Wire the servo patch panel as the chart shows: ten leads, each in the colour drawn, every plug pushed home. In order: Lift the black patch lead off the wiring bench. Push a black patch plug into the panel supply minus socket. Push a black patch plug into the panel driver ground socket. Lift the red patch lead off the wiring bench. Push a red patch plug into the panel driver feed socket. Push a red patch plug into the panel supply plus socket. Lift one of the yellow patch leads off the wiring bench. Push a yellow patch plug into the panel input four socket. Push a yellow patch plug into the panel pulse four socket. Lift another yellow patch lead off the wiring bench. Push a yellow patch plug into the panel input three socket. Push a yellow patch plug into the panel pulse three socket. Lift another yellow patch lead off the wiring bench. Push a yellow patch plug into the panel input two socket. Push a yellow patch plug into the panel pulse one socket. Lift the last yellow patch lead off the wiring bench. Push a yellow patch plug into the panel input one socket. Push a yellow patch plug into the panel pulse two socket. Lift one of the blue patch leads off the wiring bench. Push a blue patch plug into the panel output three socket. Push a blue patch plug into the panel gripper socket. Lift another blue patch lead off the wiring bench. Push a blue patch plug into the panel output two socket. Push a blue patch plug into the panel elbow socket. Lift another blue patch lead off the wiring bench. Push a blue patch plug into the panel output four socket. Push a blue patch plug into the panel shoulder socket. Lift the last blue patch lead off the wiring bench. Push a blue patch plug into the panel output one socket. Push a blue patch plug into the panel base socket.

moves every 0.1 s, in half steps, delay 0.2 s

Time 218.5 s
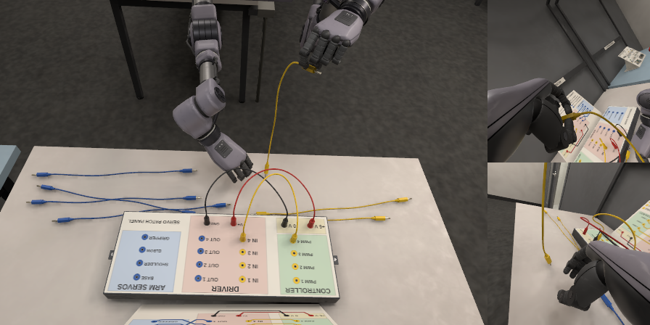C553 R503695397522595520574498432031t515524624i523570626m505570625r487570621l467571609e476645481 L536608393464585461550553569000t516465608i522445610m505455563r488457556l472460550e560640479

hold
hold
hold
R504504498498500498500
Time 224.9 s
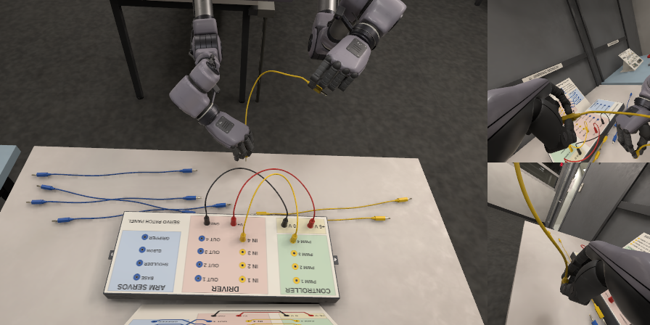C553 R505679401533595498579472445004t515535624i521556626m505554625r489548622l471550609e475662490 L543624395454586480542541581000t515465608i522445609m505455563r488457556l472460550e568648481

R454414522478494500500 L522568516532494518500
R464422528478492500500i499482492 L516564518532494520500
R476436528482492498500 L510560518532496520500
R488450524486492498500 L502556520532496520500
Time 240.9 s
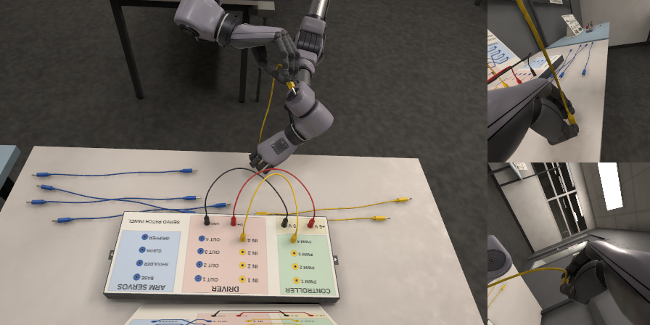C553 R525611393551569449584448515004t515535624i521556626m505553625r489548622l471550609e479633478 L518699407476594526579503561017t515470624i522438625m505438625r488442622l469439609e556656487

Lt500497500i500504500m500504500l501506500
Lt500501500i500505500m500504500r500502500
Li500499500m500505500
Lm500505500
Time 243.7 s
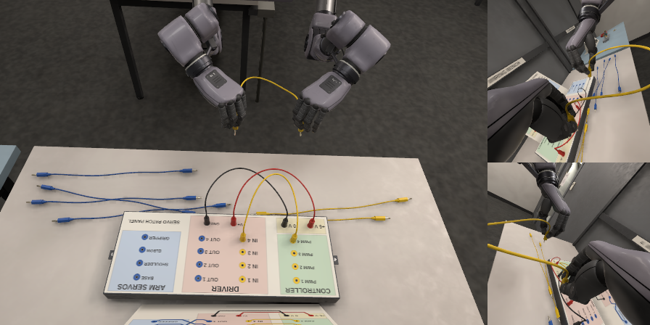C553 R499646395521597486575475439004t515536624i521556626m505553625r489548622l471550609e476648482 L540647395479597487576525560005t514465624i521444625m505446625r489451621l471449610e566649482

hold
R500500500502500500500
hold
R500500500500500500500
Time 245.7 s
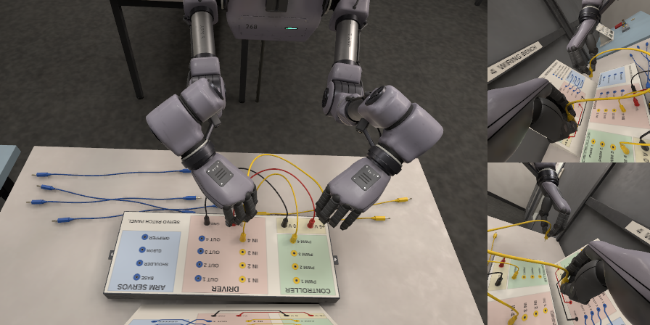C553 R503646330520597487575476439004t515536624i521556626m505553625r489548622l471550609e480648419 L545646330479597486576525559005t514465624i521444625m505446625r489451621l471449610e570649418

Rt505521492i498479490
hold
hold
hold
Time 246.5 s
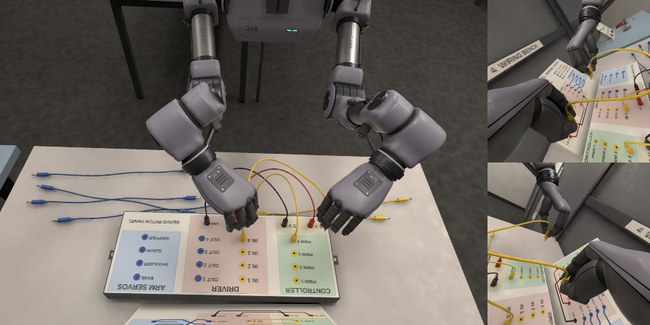C553 R503647329520597487575476439004t515535624i521555626m505553625r489548622l471550609e481648416 L545647328479597486576525559005t514465624i521444625m505446625r489451621l471449610e571649415

R504496486518504500500 L486502488514498508500
R506500484526506500500 L480508486520496512500
R506508488532506500500 L480516486522494514500
R504518496532506500500 L480526488520496512500
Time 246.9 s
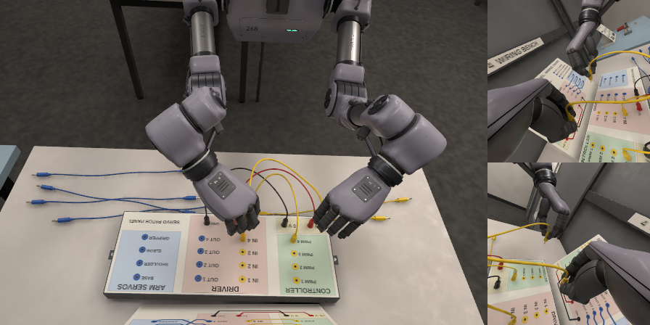C553 R504646327521598497574482435004t515535624i521555626m505553625r489548622l471550609e481643414 L543647327474596494574524562005t514465624i521444625m505446625r489451621l471449610e571646414

R500526502528506500500 L484536488514494510500
R500536506524506502500 L490546490506494508500i499511495m500506497
R500560506514504502500 L494570498t503485495i499511496
R500584504 L500592508500500502500
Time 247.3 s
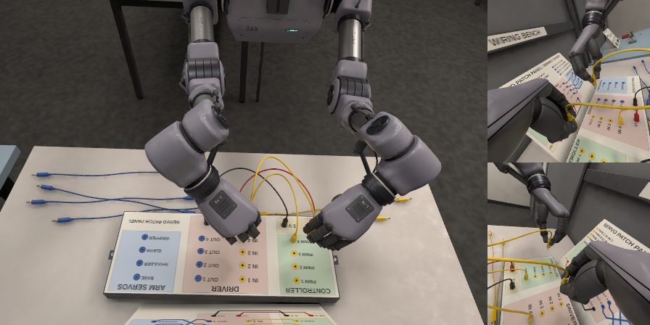C553 R505651327521596519571498429004t515535624i521555626m505553625r489548622l471550609e480629411 L538653325466594505570521568005t514465624i521444625m505446625r489451621l471449610e571642412

R500598508 L500596516502500500500i499510496
R500602510 L500590520
R500590510 L500574520
R500574512 L500562520
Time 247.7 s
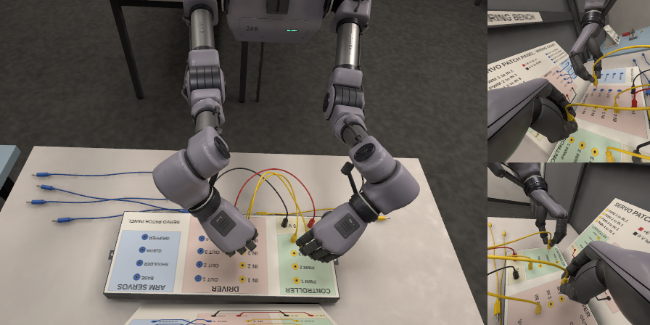C553 R505670329521595522570501429004t515535624i521555626m505553625r489548622l471550609e480636412 L538673327465594506569521569005t515465624i521444625m505446625r489451621l471449610e571651416

R500552510 L500544516
R500536508 L500530512
R500520504 L500516508
R500512502 L500508504
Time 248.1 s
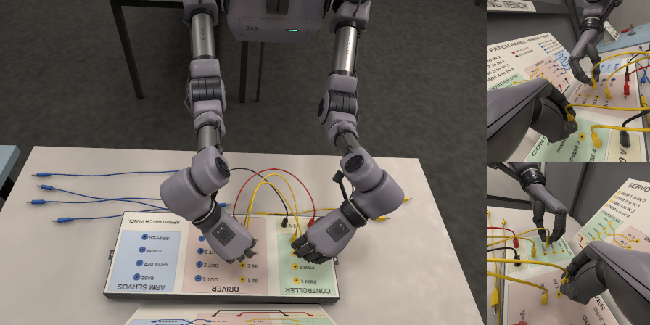C553 R505684331521595522570501429004t515535624i521555626m505553625r489548622l471550609e481647416 L538685331465594506569521569005t515465624i521444625m505446625r489451621l471449610e571661421

L500504502
hold
hold
hold
hold
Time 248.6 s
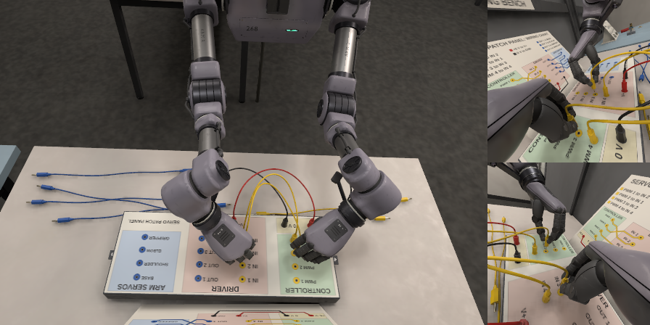C553 R505686332521595522570501429004t515535624i521555626m505553625r489548622l471550609e481649417 L538687332465594506569521569005t515465624i521444625m505446625r489451621l471449610e571663422

L500500500
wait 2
R502502502500500502500 L498502500500500496500
R504506502500500504500 L496506500500500492500
R504510502 L496506500
R500510500 L500508500
R500508500 L502508500
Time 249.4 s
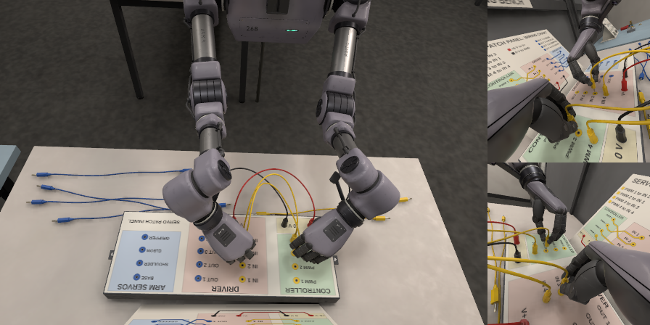C553 R505687332520596522570502429004t515535624i521555626m505553625r489548622l471550609e481650417 L538687332467594506570520569005t515465624i521444625m505446625r489451621l471449610e570663422

R500506500 L500508500t501485495m500505498
R500506500 L500506500
R500506500 L500506500
R500506500t503521492m500497499 L500506500
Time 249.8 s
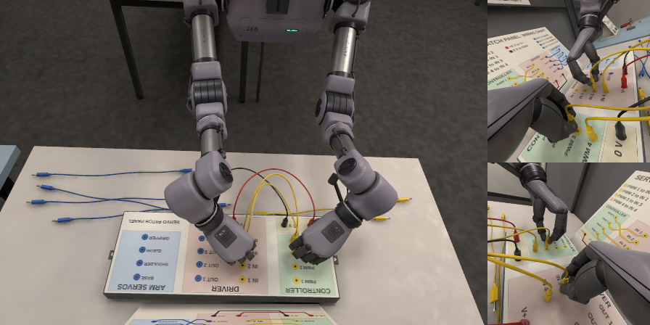C553 R506689332519596522570502429004t515535624i521555626m505553625r489548622l471550609e482650417 L538689332469595506570519569005t515465624i521444625m505446625r489451621l471449610e570663423

R500508500 L500506500
hold
hold
hold
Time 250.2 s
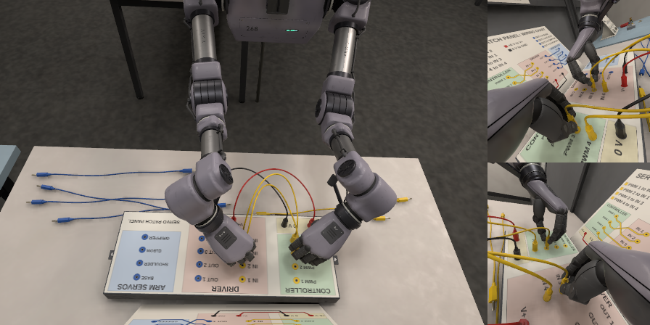C553 R506690332519596522570502429004t515535624i521555626m505553625r489548622l471550609e482650417 L538690331469595506570519569005t514465624i521444625m505446625r489451621l471449610e570663423

R498504502t505526489i498477489m500496498 L500504502t503481493i499512495m500507496
R496506502t505528488i498476488m500495497 L500506502t503480493
R496508502 L500508502t504477491i499514494m500508496
R496508500498500502500 L500508504t504474489i499515493m500508496
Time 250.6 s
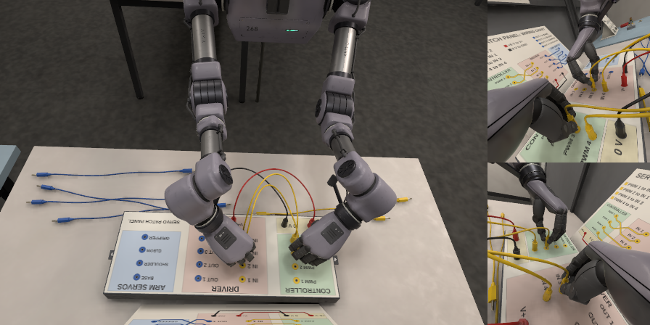C553 R505690332519596522570502429003t514536624i521555626m505553625r489548622l471550609e481650417 L538690331469595506570519569005t514465624i521444625m505446625r489451621l471449610e570663423

R496510502 L500510504t505471488i499517493m500509496
R496512504 L500512504
R496514506 L500514506
R498514506 L500516508t504473488i498519492m500510495
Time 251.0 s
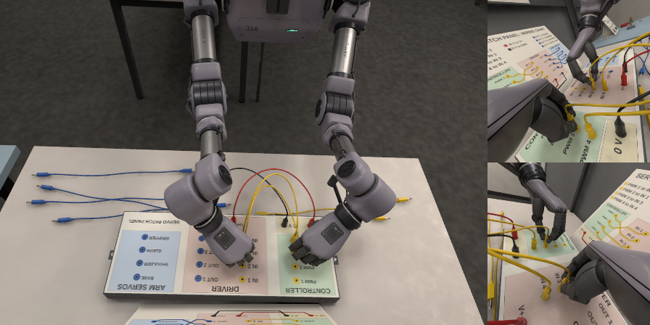C553 R505691332519596521570502429003t514536624i521555626m505552625r489548622l471550609e481651417 L538691331469595506570519569004t514464624i521444625m505446625r489451621l471449610e570664423

R498516508502500500500 L500516508
R496520510 L502520510
R496522510 L502522510
R498526512 L500526510
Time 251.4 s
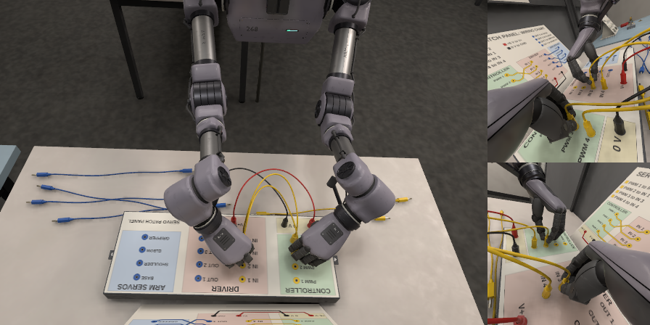C553 R505692332519596521570501429003t514536624i521555626m505553625r489548622l471550609e481652418 L538692332469595505570520569004t514463624i521444626m505446625r489451621l471449610e570665424

R498526512 L500526510
R498526514 L500526512
R498520512
hold
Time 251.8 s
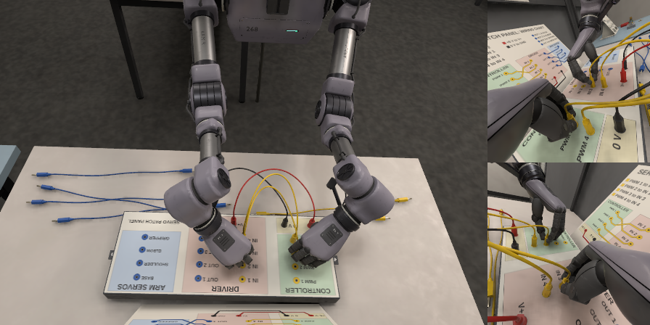C553 R505693332519596520570501429003t514536624i521555626m505553625r489548622l471550609e481653418 L538694332468595505570520569004t514463623i521443626m505446625r489451621l471449610e570666424

hold
R498516510 L500516510
R498512510t505521492i498481491m500497499 L500512508t503481493i499515494m500508496
Rt502507498i499493498m500499500 Lt501493498i500505498m500503499
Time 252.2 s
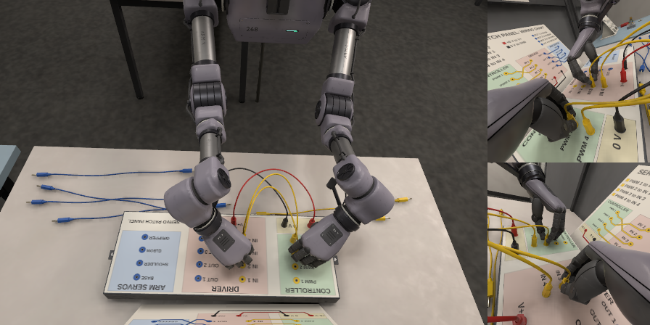C553 R505693332519596520570501429003t514536624i521555626m505553625r489548622l471550609e481653418 L538694332468595505570520569004t514463623i521443626m505446625r489451621l471449610e570666424

R498512508t500499500i500500499m500500499 Lt500501500i500499500m500499500
Ri500500499m500501500r500501500l500501500 Lr500499500l500499500
Rt500499500i500500499r500502500l500502500 Lt500501500m500499500r500498500l500498500
Rt500499500i500499500m500501500r500502500 Lt500501500i500500499
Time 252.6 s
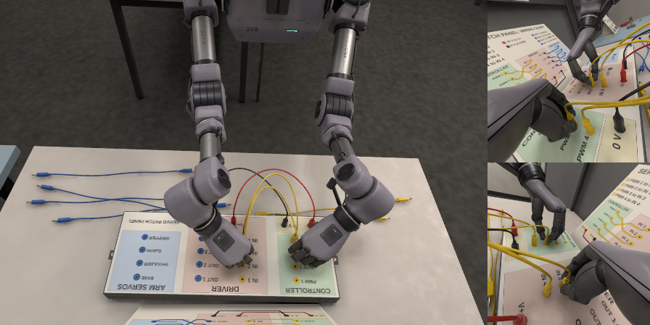C553 R505694332519596521570502429006t514535624i521557626m505553625r489548622l471550609e481652418 L538694332469595505570519569007t514464624i521441626m505444625r489451621l471449610e570666424

Rt500497500i500502500m500503500r500504500l499504500 L498506506t500503500i500498500m500498500r500496500l499496500
Rt500494500i501507500m500509500r499507500l499504500 Lt500507500i501494499m500492499r499492500l498493500
Rt501494500i501508499m500510500r499509500l498508500 Lt500506500i501493499m500491499r499490500l498489500
Rt501497500m500510500r499512500l498511500 Lt501503501i500496500m500493499r499492500l499493500
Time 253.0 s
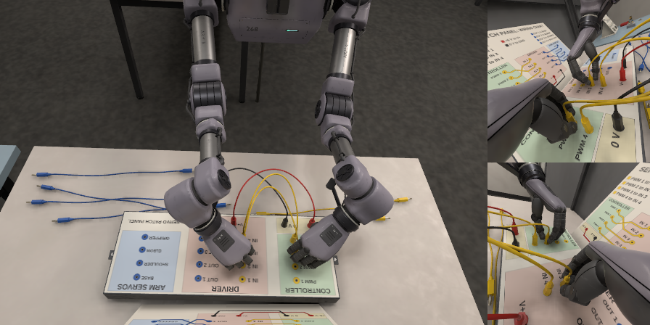C553 R504694332519596521570502429011t514532624i522560626m505556625r489551622l471553609e481652418 L538695332469595506570519569011t514467624i522439626m505441626r489447621l470446609e570666424

Rt501500500i500501499m500503500 Li500499500m500498500r499493500l499494500
Ri500499500l499506500 Li500501500m500501500
R500498500m500498500r500502500 L500498500m500502501
R500488500 L502488500
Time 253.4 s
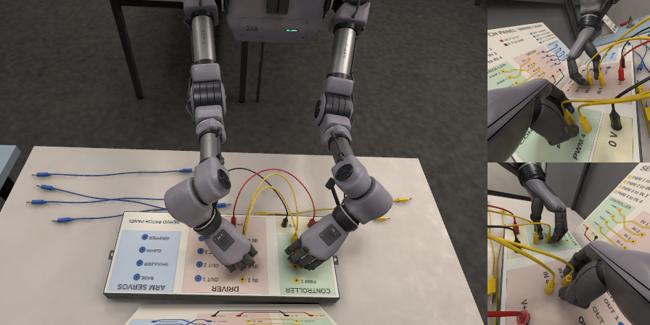C553 R504695333519596521570502429022t515529624i522566625m505566625r488564622l468564609e481653418 L538695333469595506570519569022t515471624i522434625m505433625r488437621l468436610e570666424

R498472498t500497500i500502500m500502500r500503500l499503500 L502472498t500502500i500498500m500499500r500497500l499497500
R496444494t500495500i500505500m500505500r499506500l499506500 L506446494t500506500i500495500m500495500r499494500l499494500
R492420494l499505500 L508422492
R488404494 L510404494
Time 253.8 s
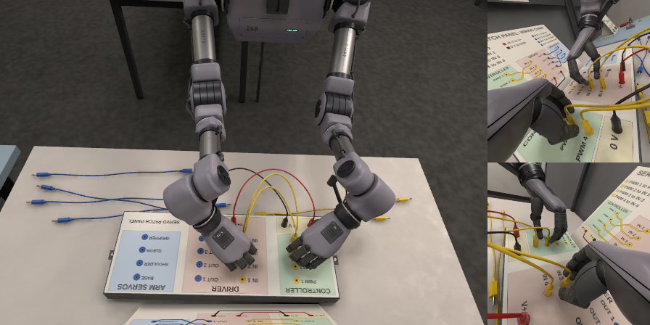C553 R504690333519596521570502429023t515528624i522566625m505566625r488566622l468567609e481652418 L539691333469595506570519569023t515472625i522434625m505434625r488434621l468433610e570665424

R488402498 L512398496502500500500t500501500
R486398500 L514398500
R486396500 L514396502
R486402502 L514404504
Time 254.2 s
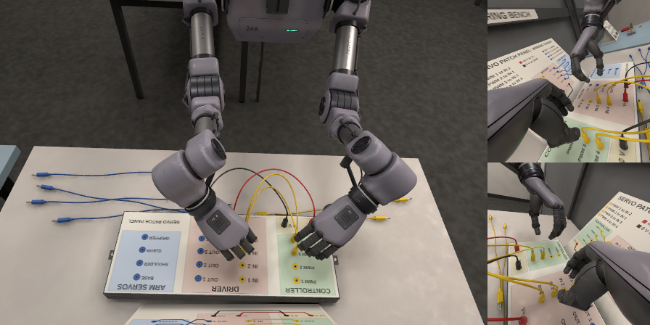C553 R502672332519596521570502428031t515524624i523570625m505570625r487571622l467571609e480645415 L541673331469595506570519569031t515476625i523430625m505430626r487429621l467429610e571658419

R486414506 L512414504
R490440506 L510440504
R496464504 L506464504
R498484502 L504484502
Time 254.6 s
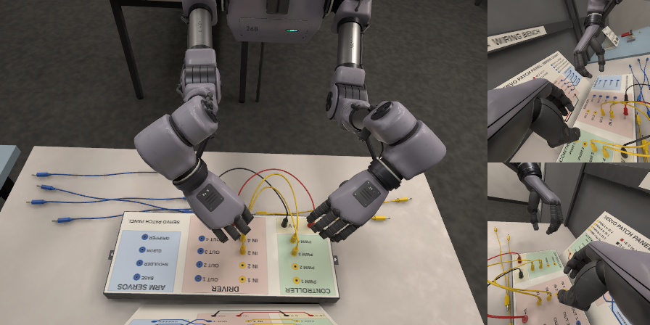C553 R499649332519596521570502428031t515524624i523570625m505570625r487571622l467571609e478635412 L544649332469595506570518569031t515477625i523430625m505430626r487429621l467429610e573649415

hold
L500500500
hold
R500500500
Lt500504501i501495502m500504498r500501500
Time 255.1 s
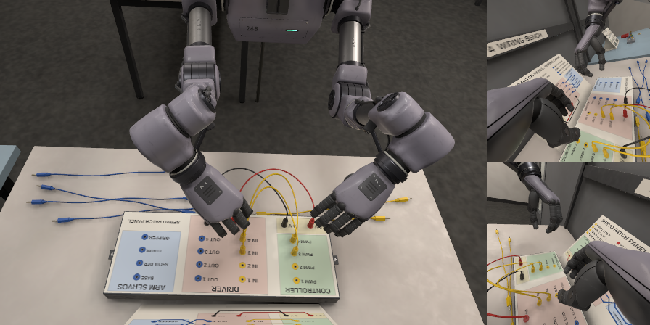C553 R498646333519596521570502429031t515524624i523570625m505570625r487571622l467571609e477632411 L545646333469595506570518569031t515477625i523430625m505430626r487429621l467429610e573646413

Lt500514502i502484503m500517486r501512495l501505499
Lt500526500i503475501m500523469r502528475l505524488
Lt500530497i502475498m500519460r502528459l506534469
Lt500522497i502481497m500510468r500516455l504524458
Lr500503472l501509466
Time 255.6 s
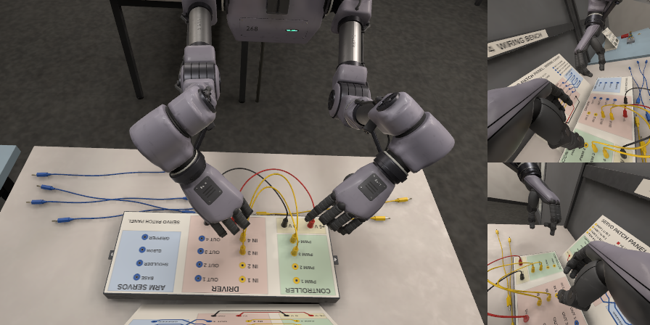C553 R498646333519596521570502429031t515524624i523570625m505570625r487571622l467571609e477632411 L545646333469595506570518569050t515495626i524409628m505451602r489452605l470446603e573646414

Lm500502493r500500489l500501483
Lm500500495r500500495l500501494
Lr500500497l500499496
B497500500
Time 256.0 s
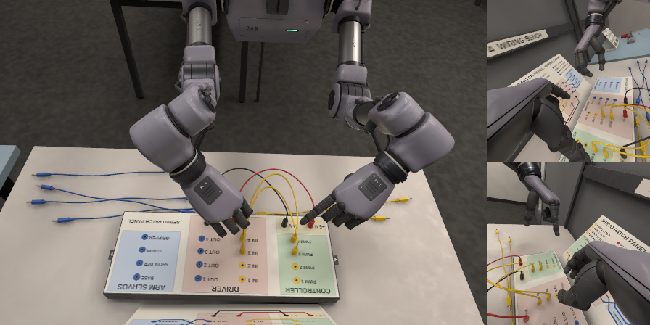C553 R498646333519596521570502429031t515524624i523570625m505570625r487571622l467571609e477632411 L545646333469595506570518569070t515512623i526397625m505457577r489460569l473463562e573646414

Ll500499499 B488500500
B475501500
B462502500
B451503500
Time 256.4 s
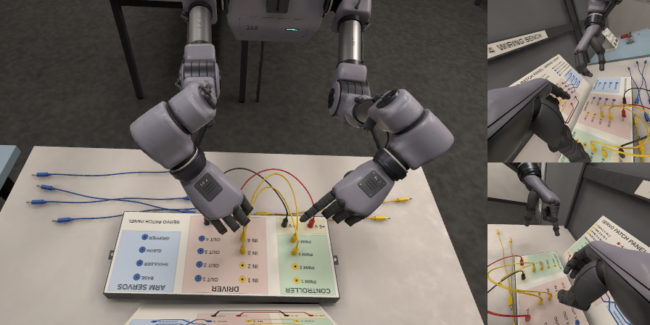C553 R498645334519596521570502429031t515524624i523570625m505570625r487571622l467571609e477632413 L545646334469595506570518569070t515512623i526397625m505457574r489460566l473462559e573646416

B444503500
B440502499
B439502499
B440503500
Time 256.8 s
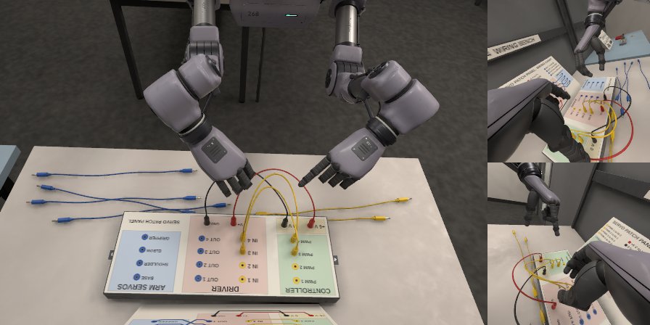C553 R500646358519596521570502429031t515524624i523570625m505570625r487571622l467571609e479632433 L546646358469595507570518569070t515512623i526397625m505457574r489460566l473462560e575646436

B443503500
B450502500
B461502500
B473501500
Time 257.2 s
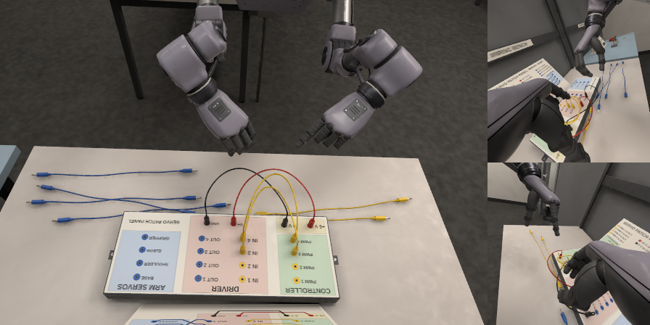C553 R501646385519596521570502428031t515524624i523570625m505570625r487571622l467571609e480632460 L548646384469595507570518569070t515512623i526397625m505457574r489460566l473462560e576646462

B487500500
hold
hold
hold
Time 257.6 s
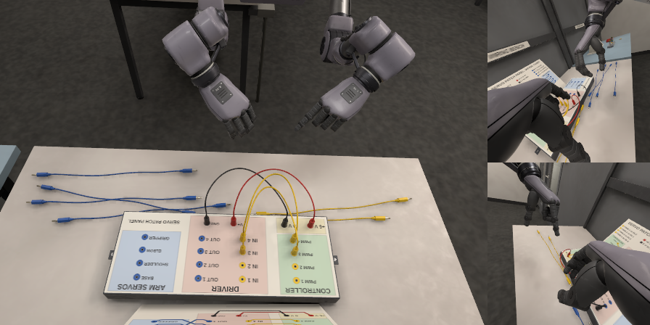C553 R502646395519596521570502428031t515524624i523570625m505570625r487571622l467571609e481632473 L548647395469595507570518569070t515512623i526397625m505457574r489460566l473462560e577647475

hold
hold
hold
hold
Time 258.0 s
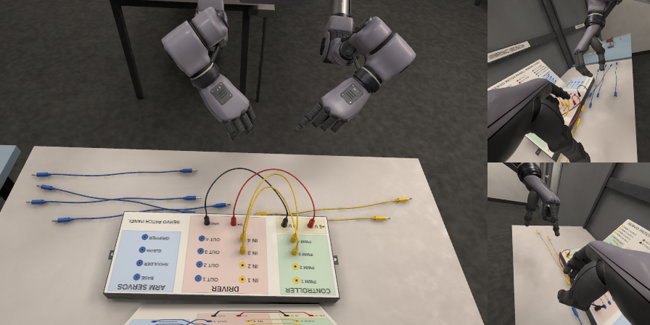C553 R502646394519596521570502428031t515524624i523570625m505570625r487571622l467571609e481632472 L548646394469595507570518569070t515512623i526397625m505457574r489460566l473462560e577646474

R500502500 L504504498502496498500t500494501i500501500
R500504500 L512512498504492496500t500491501i499505500
R502508500 L522522496508484494500t500489501i499507500
R502512500 L530530494512476492500t500489499i499507499
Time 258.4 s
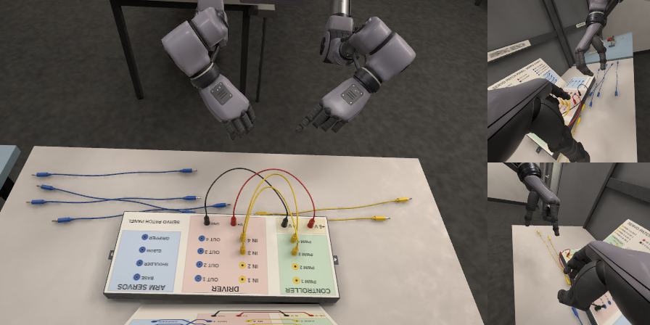C553 R502646394519596521570502428031t515524624i523570625m505570625r487571622l467571609e481632472 L549647393470595507569517571065t515509624i525399626m505457574r489460566l473462560e577646475

R502516500 L538534494514470490500t500489495
R502516500500498498500 L542536494514468488500t500489490i499506497
R502516500 L544536492512468488500t500490486i499508493
R502518500 L544536492512468488500t500490489i499509489
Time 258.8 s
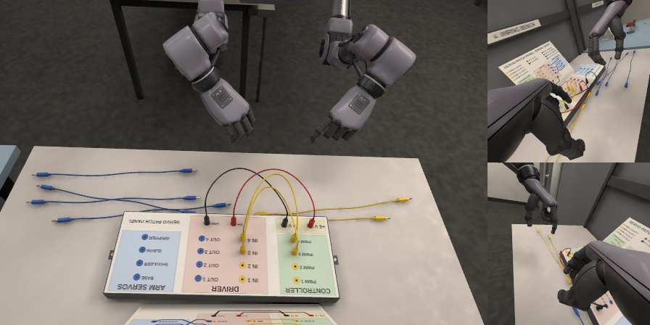C553 R502649394519596521570502429031t515524624i523570625m505570625r487571622l467571609e481634473 L556654392474596510555506584046t515493621i525409626m505457574r489460566l473462560e577649476

R502520502 L548536494510466488500t500490494i499509487
R502520502 L548534496508466488500t500490498i499509491
R502520502498498500500 L550532496508464488500i499509495
R502522500 L552532496506464488500i499510499
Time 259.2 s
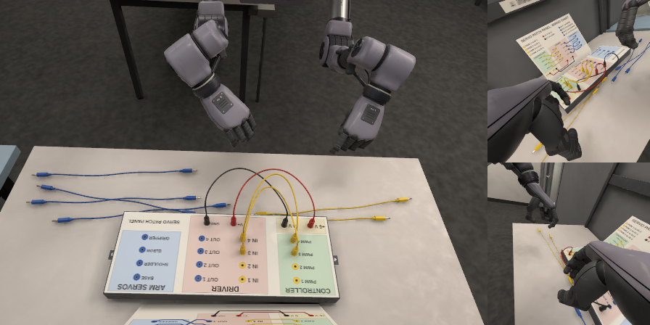C553 R502653394520596522570502429031t515524624i523570625m505570625r487571622l467571609e481637473 L567661391479597512532495595026t515480609i524422612m505457574r489460566l473462560e578652477

R504524500500498498500 L556532496504466488500i499505500
R504524502 L558532496502466488500i499505500
R502526504 L560532495502464488500i500503500
R502530504 L562532493500464488500t500499500
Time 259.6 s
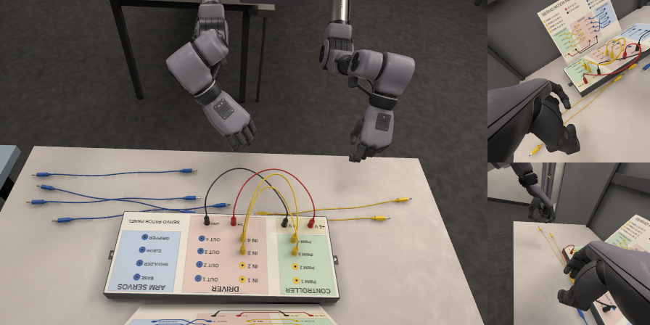C553 R503658394520596521572501430031t515524624i523570625m505570625r487571622l467571609e481640474 L579669389484598512505489599016t515475609i523432610m505457574r489460566l473462560e579655478

R504534504498498498500 L568530491496466486500t500498500
R506538504 L574532491494468486500t500498499i500504499l500500499
R506548506500498498500 L586534487490470484500t500500499i500501500l500500499
R506556508500498498500 L590538481488476484500t500500499i500501500l500500499
